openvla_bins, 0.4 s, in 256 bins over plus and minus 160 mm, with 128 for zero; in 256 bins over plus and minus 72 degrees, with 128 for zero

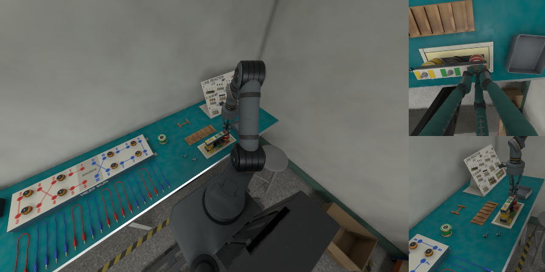R 152 -47 938, 0 61 79, 30 -76 58, 17. Camera 828, 0 -61 -79

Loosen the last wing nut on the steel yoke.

128 128 127 128 91 79 0
